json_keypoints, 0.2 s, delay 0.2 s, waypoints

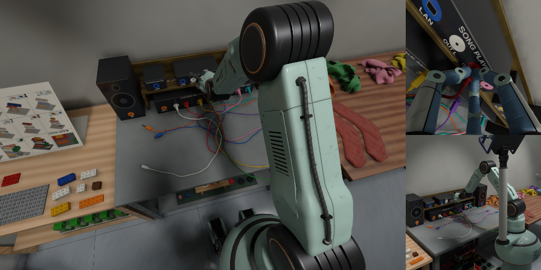R 681 11 163, 86 -4 -50, 21 -88 43, 4, tips 0 -12 146, 3 2 144, -11 8 146. Base. Head -15 58. Camera 40 192 714, 51 -14 -85, -26 -97 0
{"arm": {"points": [577.4, 15.7, 223.2, 678.7, 21.4, 158.0, 683.6, 0.4, 168.3], "thumb": [0.0, -12.4, 145.5], "index": [3.1, 1.6, 144.3], "middle": [-11.1, 8.4, 145.8]}, "base": [0.0, 0.0, 0.000], "head": [-0.262, 1.013]}

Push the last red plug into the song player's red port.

{"arm": {"points": [575.7, 15.4, 222.0, 677.1, 24.1, 156.7, 683.3, -1.9, 169.6], "thumb": [0.0, -16.4, 145.5], "index": [6.1, 3.6, 144.3], "middle": [-15.2, 9.4, 145.8]}, "base": [-0.6, 0.4, 0.000], "head": [-0.260, 1.011]}
